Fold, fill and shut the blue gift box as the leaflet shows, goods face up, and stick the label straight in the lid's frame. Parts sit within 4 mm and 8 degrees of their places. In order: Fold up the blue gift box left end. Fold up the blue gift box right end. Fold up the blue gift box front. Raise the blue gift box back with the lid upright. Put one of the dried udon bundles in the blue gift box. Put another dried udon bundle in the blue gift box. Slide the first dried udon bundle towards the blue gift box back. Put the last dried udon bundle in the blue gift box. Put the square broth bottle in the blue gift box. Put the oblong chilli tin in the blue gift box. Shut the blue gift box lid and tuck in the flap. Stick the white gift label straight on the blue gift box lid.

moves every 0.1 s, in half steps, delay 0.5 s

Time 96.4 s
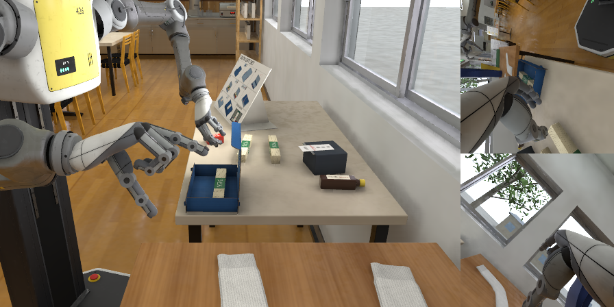C523 R482567388576564493565425514074t509490633i516612634m507547580r489544571e342571386 L493619577564577497526482595047t513481634i526418636m507417635r489456571e442523664

L512496523513520511500
L514496523513520511500e543464467
L519496524516526514500e543474467
L528496533520538522500e554482458
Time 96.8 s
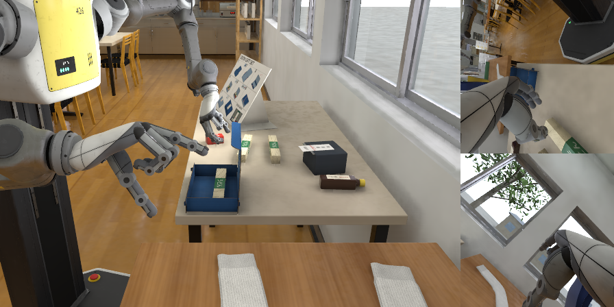C523 R481567388576564492565425514074t509490633i516612634m507547580r489544571e342571386 L496619582557582495542475587047t513481634i526418636m507417635r489456571e450510660

L536496538523548530500e558496456
L540498538524552534500e560518455
L542500532524552534500e565536451
L541502526520550536500
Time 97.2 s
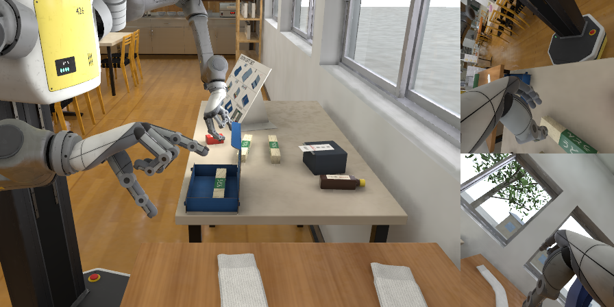C523 R481567388576564493565425514074t509490633i516612634m507547580r489544571e342571386 L498618587551586494557472577047t513481634i526418636m507417635r489456571e459501654

L540506520518550538500
L540510514514548539500
L535514508512546539500e569570412
L529522505508542539500e559580409
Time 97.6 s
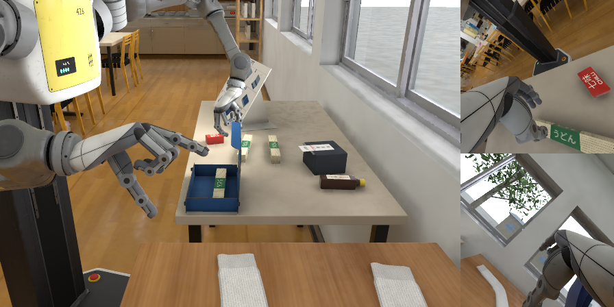C523 R482567388576564493565425514074t509490633i516612634m507547580r489544571e342571386 L505618595529595493585477547047t513481634i526418636m507417635r489456571e469500646

L522526502506536536500e547580413
L516528498505530530500e537574416
L508528497504522522500
L502518496503512512500
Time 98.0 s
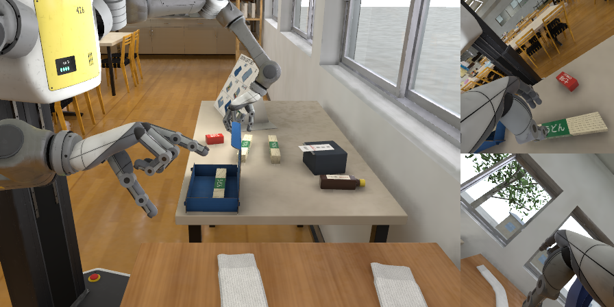C523 R482567388576564493565425514074t509490633i516612634m507547580r489544571e342571386 L512619600500600497599501511047t513481634i526418636m507417635r489456571e484509632

L498508498502506504500
hold
L498500500500500500500
hold
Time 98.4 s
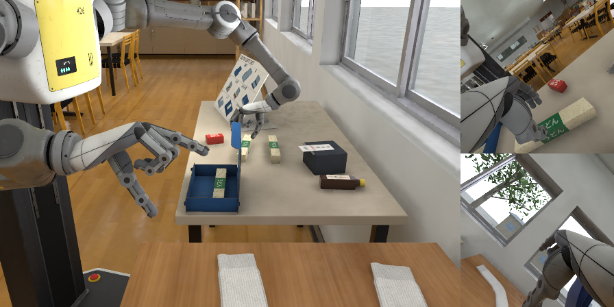C523 R482567388576564493565425514074t509490633i516612634m507547580r489544571e341571386 L516624600475597503596526487047t513481634i526418636m507417635r489456571e494524615

hold
hold
hold
hold
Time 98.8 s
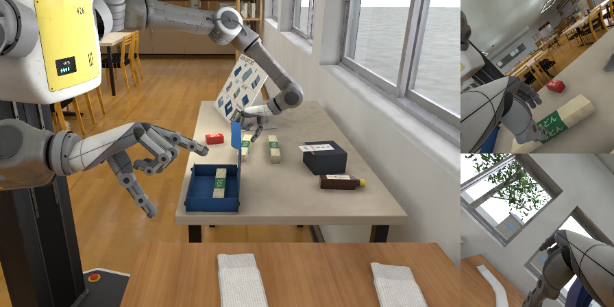C523 R481567388576564493564425514074t509490633i516612634m507547580r489544571e341571386 L516626600471596505594529483047t513481634i526418636m507417635r489456571e496529609

hold
L498500502
L500510502
L500522500
L500532500
L500534500
L498528500
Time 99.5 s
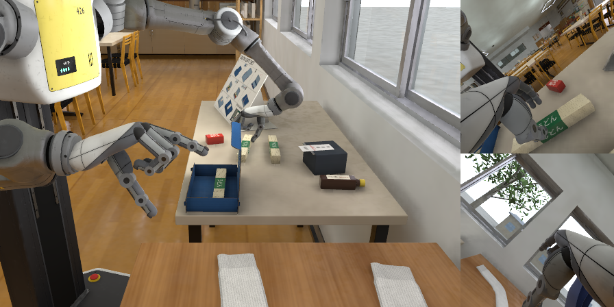C523 R481567388576564493564425514074t509490633i516612634m507547580r489544571e341571386 L516626600471596505594529484047t513481634i526418636m507417635r489456571e496529609

L498518500
L496510500
hold
hold
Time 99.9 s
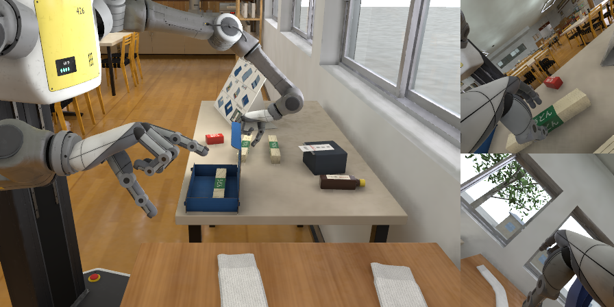C523 R481567388576564493565425514074t509490633i516612634m507547580r489544571e341571386 L517632600471595505594530484047t513481634i526418636m507417635r489456571e496534607

L500498502
hold
hold
hold
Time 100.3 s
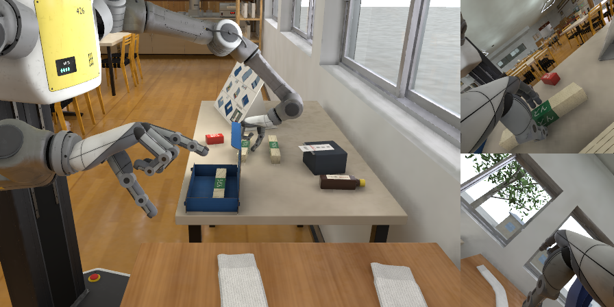C523 R481567388576564493565425514074t509490633i516612634m507547580r489544571e341571386 L517635600471596505594530484047t513481634i526418636m507417635r489456571e495539606

hold
hold
L496498498
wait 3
Lt500498500i500502500m500502500
Lt501494500i500506500m500505500
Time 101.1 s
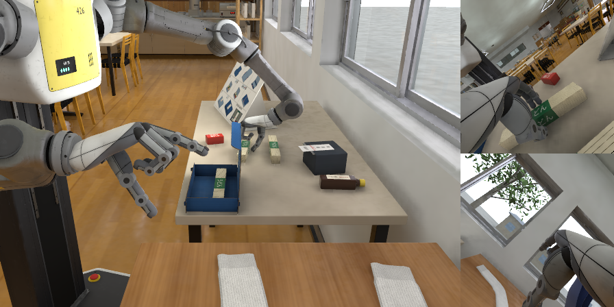C523 R481567388576564493564425514074t509490633i516612634m507547580r489544571e341571386 L517635600471596505594529484047t513481634i526418636m507417635r489456571e495539605

Lt501491500i500509500m500508500
Lt502490500i500511500m500510500
Lt501491501i500506500
Lt500502500i500502500m500505500
Lt500495498i499505498m499503498
Lt501486496i498509497m499506497r500500497
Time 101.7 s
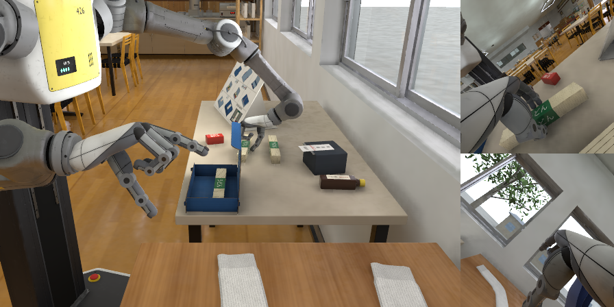C523 R481567388576564493565425514074t509490633i516612634m507547580r489544571e341571386 L517635600471596505594529484040t514477634i526422636m507421635r489456571e495539606

Lt502477493i498512496m499509496
Lt502478494i499510497m500508497r500500497
Lt502478494i499511497m500508497r500500497
L498494500t502479494r500500497
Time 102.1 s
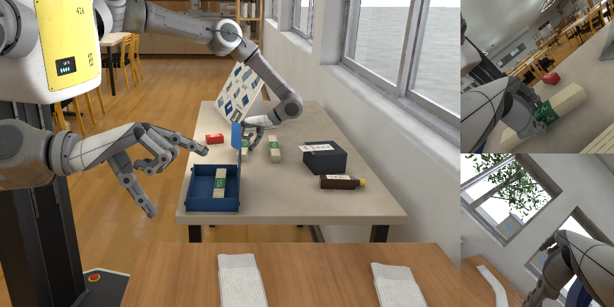C523 R481567388576564493564425514074t509490633i516612634m507547580r489544571e341571386 L517635600471596505594529484030t515474635i526427636m507427636r489456571e495538606

L498488500t501479494r500500497
L498476500t501479494r500499497
L496462502t501479494r500499497
L498450502t501479494r500499497
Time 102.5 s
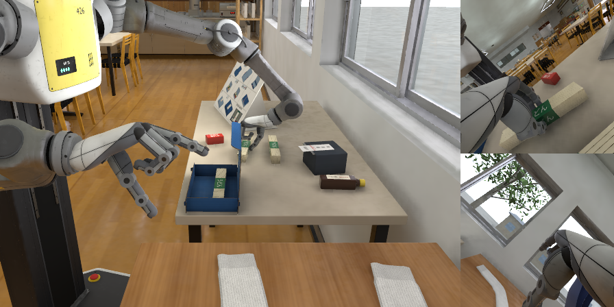C523 R481567388576564493565425514074t509490633i516612634m507547580r489544571e341571386 L517635600471596505594529484027t515472634i526429635m507429635r489456568e495538606

L498446500t501479494r500499497
L498462500t501479494
L498480500t501479494r500499499
Lt501479494
